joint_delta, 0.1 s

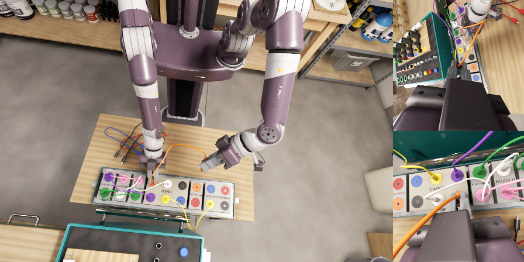R joints -17 25 70 57 -139 14 151, 562 -72 65, 63 2 -78, 4 -100 0, 11. L joints 7 30 9 96 -122 -49 8, 539 109 279, 27 -61 -75, -75 35 -56, 11. Torso joints 807. Base. Camera 706 28 873, -42 6 -90, -8 99 11

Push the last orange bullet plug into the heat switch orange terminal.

R500501523468522498477489 L500507492499498498504489 T498 B500500500
